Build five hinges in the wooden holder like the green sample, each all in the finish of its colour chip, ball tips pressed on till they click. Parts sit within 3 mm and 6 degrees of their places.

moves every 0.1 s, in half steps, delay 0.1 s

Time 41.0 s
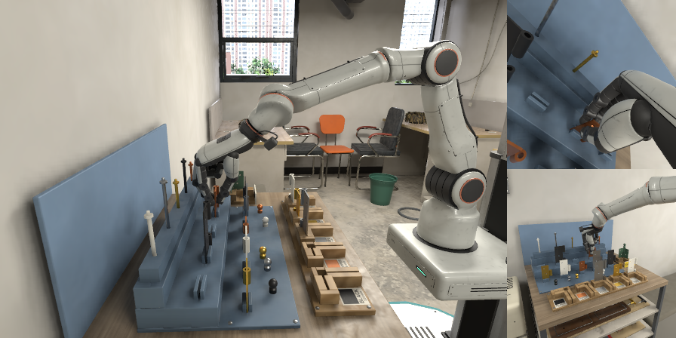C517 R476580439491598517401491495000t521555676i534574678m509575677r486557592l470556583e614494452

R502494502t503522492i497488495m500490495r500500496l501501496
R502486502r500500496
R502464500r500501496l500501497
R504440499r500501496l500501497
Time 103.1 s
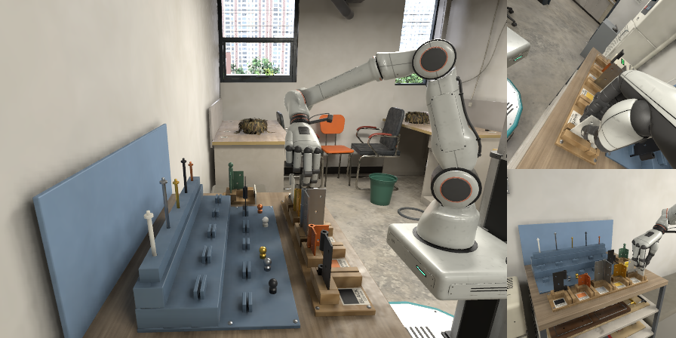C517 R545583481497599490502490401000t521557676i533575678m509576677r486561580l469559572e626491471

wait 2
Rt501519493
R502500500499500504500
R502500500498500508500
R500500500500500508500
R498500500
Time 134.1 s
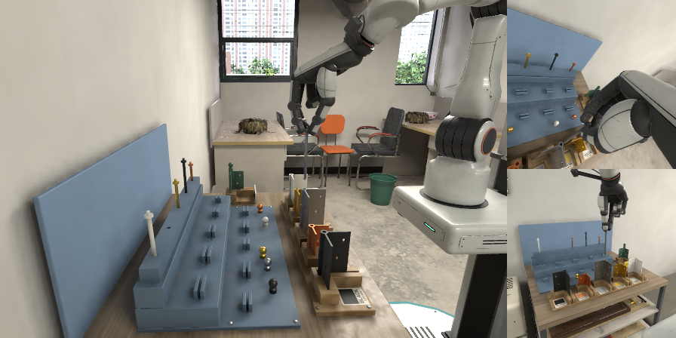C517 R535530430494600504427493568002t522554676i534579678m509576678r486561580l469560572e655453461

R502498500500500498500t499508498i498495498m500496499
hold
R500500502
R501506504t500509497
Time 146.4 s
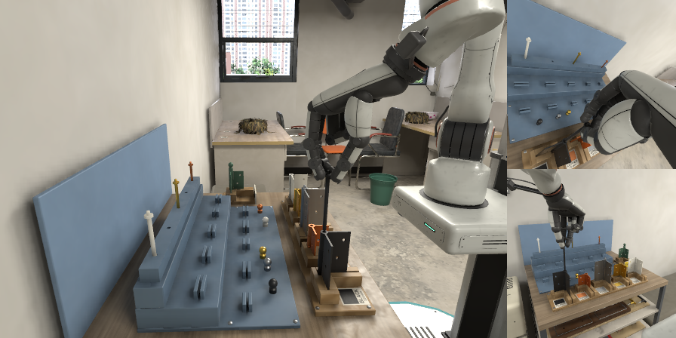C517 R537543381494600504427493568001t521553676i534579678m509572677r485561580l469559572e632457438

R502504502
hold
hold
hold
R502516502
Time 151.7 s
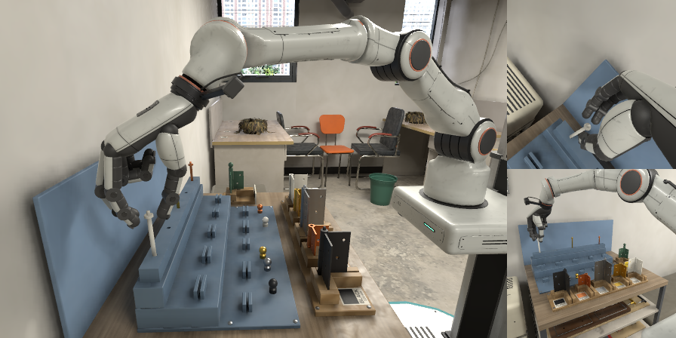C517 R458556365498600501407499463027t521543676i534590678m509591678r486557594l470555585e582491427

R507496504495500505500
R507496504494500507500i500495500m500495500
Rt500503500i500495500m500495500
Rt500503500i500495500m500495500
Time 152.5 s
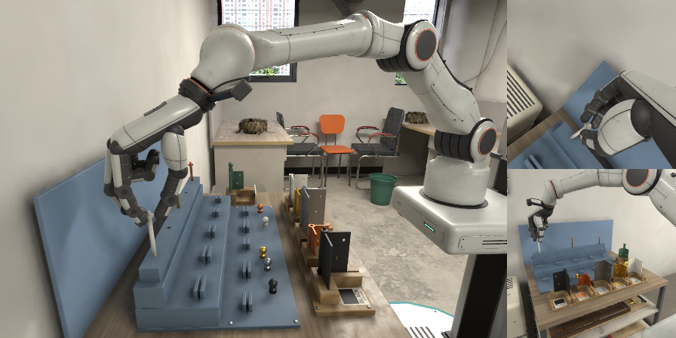C517 R459556366494600497407494463009t521549676i534580678m509580678r486557594l470555585e585486429

Rt500501500i499499500m500500499
Rt501506498i499498498m500498498r500500499l500501499
Rt501512496i498496497m500496497r500500496l501500496
R504494501t501514495i498493497m500494497
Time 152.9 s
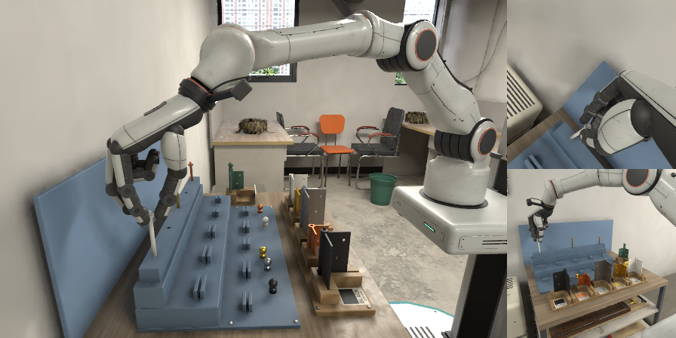C517 R459555366494600497407494463006t521550677i534577678m509578678r486557593l470555584e585486429

R503470503m500494497r500500496l501501496
R505444507500502500500r500500496l501501496
R518436529500510500500t501511497r500500496
R538446553500518500500r500501496l500501497
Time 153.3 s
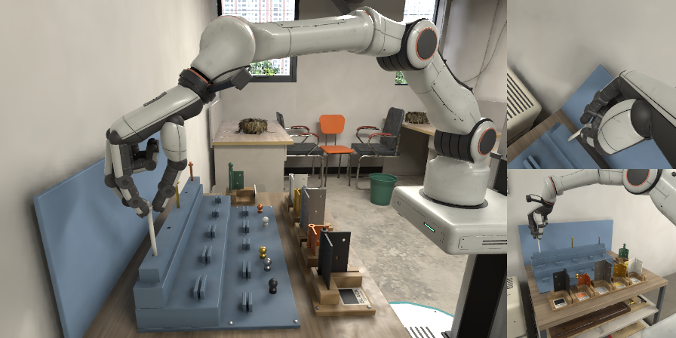C517 R459550366494600497407494464003t521553675i533577678m509577677r486557588l470556579e586485429

R551466577500522500500r500501496l500501497
R560482591500526500500
R563496596502526498500r500501496l500501497
R562496593502524498500
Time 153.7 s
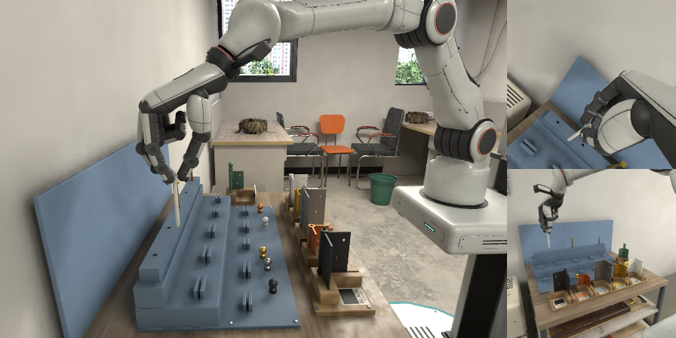C517 R469542381493600497402493479004t521552676i533577678m509577677r486558584l470557575e599471436

R562498593503524497500
R563498596503526497500r499502498l500501498
R563496596502526498500
R563496596502526498500
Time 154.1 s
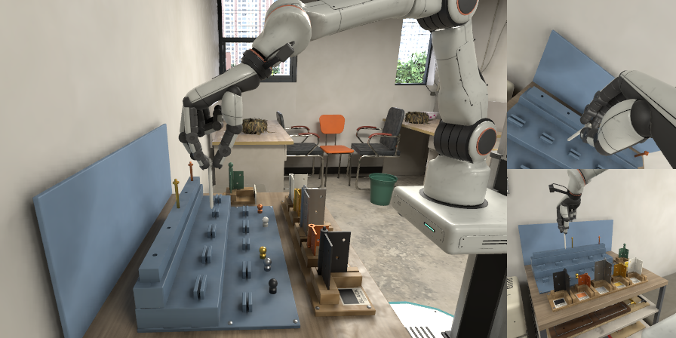C517 R480542398493600498400493495004t521552676i533577678m509577677r486558581l469558573e614461445

R563496596503524497500
R563498596503524497500
R562496593503526497500
R563496596503526497500
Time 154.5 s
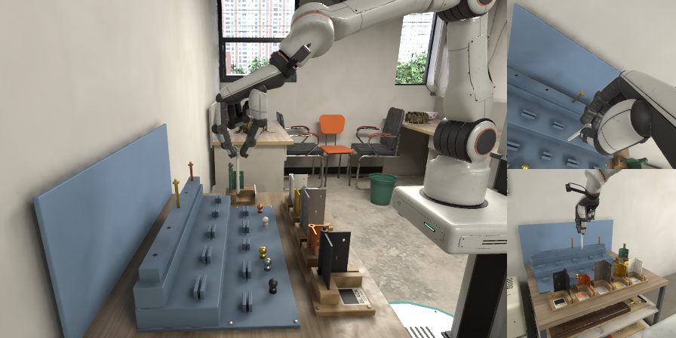C517 R495541421493600500402493516004t521552676i533577678m509577677r486560580l469559572e629455452

R561496595503526497500
R562498593503526497500
R564496594502526498500
R564496594502526498500
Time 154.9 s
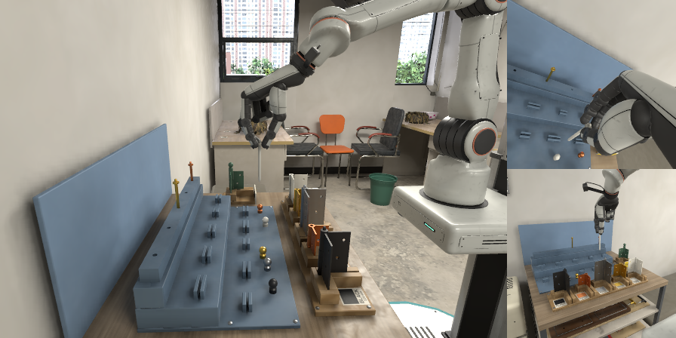C517 R508541441494600501406494535004t521552676i533577678m509577677r486560580l469559572e643453457

R563496596503526497500
R559498595503526497500
R560498593500526498500
R560498591500524498500
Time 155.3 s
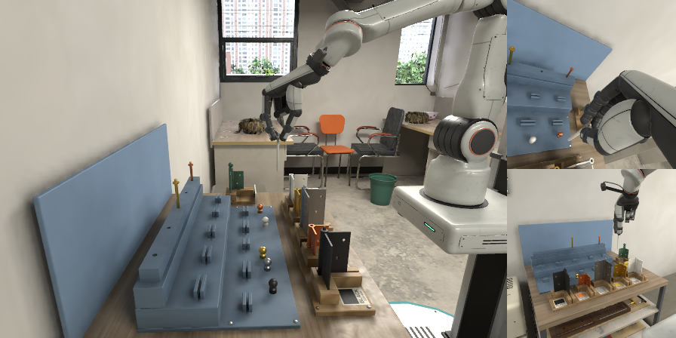C517 R521540461494600502415494552004t521552676i533577678m509577677r486560580l469559572e656453459

R550498579503520497500
R540502562503518497500
R528516541503514497500
R517526524502510498500
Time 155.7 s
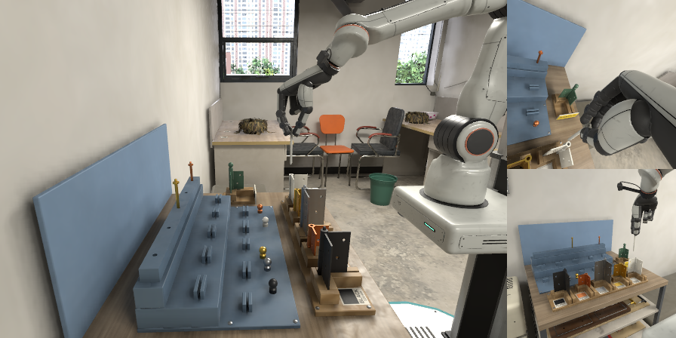C517 R532540478495600502424495564004t521552676i533577678m509577677r486560580l469559572e665455458

R508520512502506498500
R501508504
hold
hold
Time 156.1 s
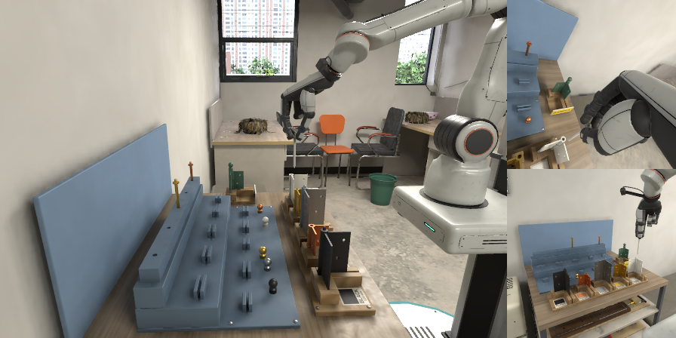C517 R534544481495600503427495568004t521552676i533577678m509577677r486560580l469559572e665455457

hold
hold
hold
R500500500
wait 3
R498506502
R494512501t501512496i499494498m499494498r500502499
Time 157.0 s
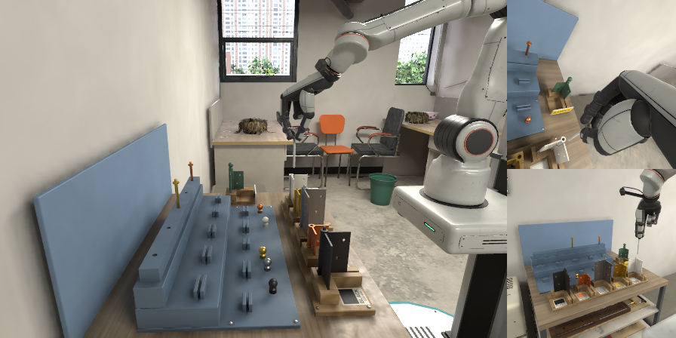C517 R534544481496600504427494568004t521552676i533577678m509577677r486560580l469559572e664455457

R494516501498500502500
R494514501
R496514501
R500512500
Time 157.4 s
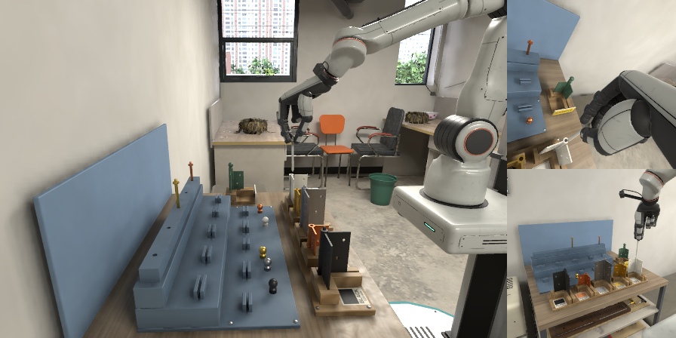C517 R532547481495600503427495568003t521553676i534577678m508576677r486561579l469559572e662454457

R502510500
R502508500
R500508500
hold
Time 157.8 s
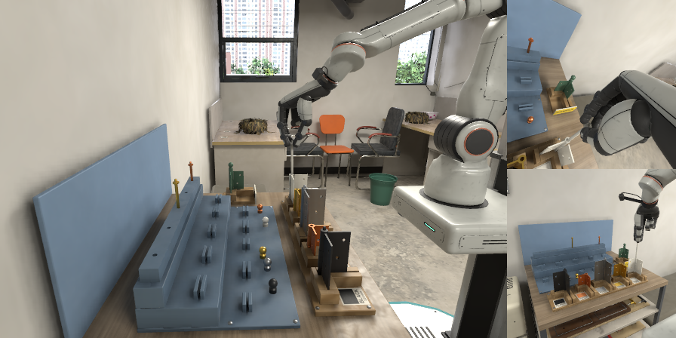C517 R532549481495600503427495568003t521553675i534577678m508576677r486561579l469559572e661454457

hold
R502500500
hold
hold
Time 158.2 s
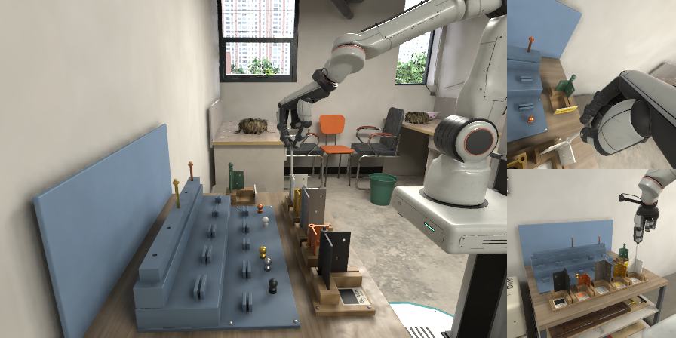C517 R532550481495600503427495568003t521553675i534577678m508576677r486561579l469559572e661454457

R500518502
R502540502
R502554500
R502558500
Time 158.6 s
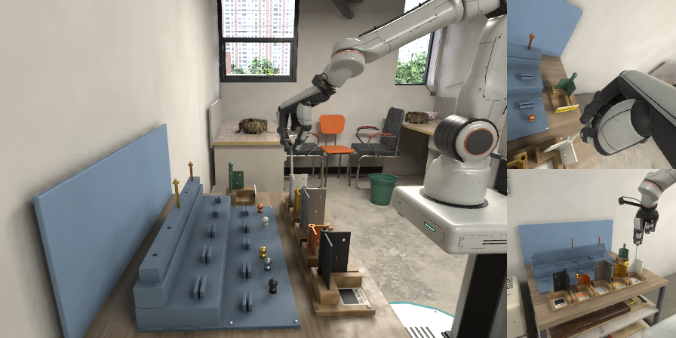C517 R532554481495600503427495568003t521553675i534577678m508576677r486561579l469559572e659454457

R502558500
R502556500
R502548500
R502538500
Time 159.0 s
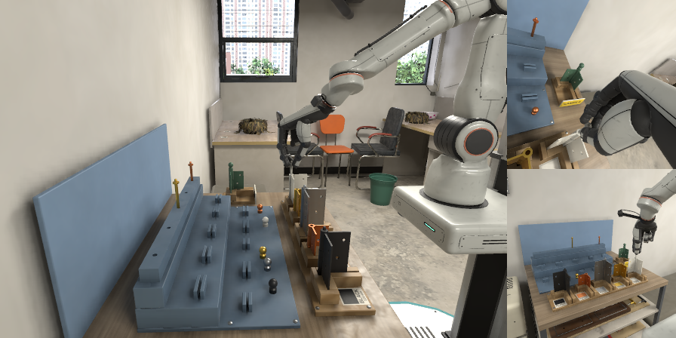C517 R533566481495600503427495568003t521553675i534577678m508576677r486561579l469559572e653453458

R502528500
R502520500
R502508500
R502502500
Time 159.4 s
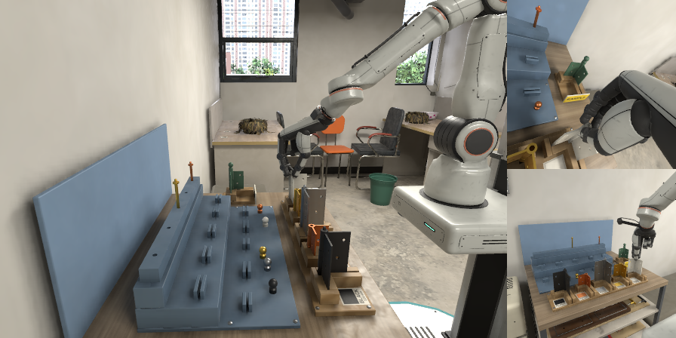C517 R533574481495600503427495568002t521553675i534577678m508576677r486561579l469559572e649453458

hold
Rt500512497i498493498
Rt500509498i499494499m500497499
Rt500503499i500498499m500499499
Rt500499500i500501500m500501500
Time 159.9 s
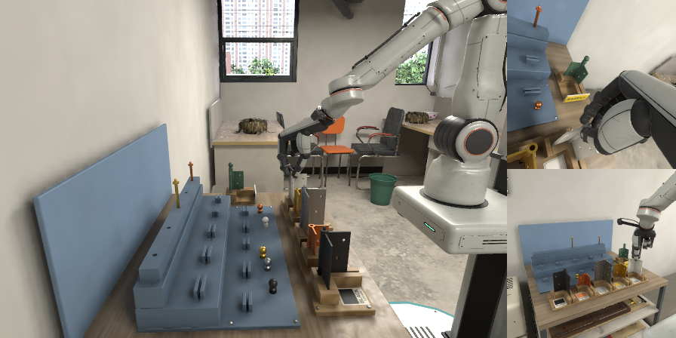C517 R533574481495600503427494568002t521553676i534577678m508576677r486561579l469559572e649453458

Ri500502500m500501500
Rt500498500i500503500m500502500
Rt500498500i500503500m500503500
R500494500t500494499i500508499m500508500r500499502l500499502
R500472500500498500500t501489500i499511500m500514501l501496504
